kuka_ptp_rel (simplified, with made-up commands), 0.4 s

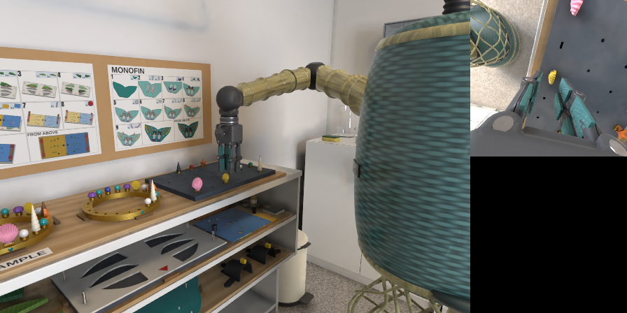R joints 126 69 51 130 97 79 -3, 551 -325 905, 0 0 -100, 86 -52 0, 34. Torso joints 566. Base. Camera 332 661 1162, 19 -96 -21, -98 -20 0

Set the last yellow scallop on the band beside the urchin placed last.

PTP_REL {A1 -2.60, A2 0.27, A3 -0.07, A4 0.19, A5 -2.39, A6 -1.38, A7 0.45}
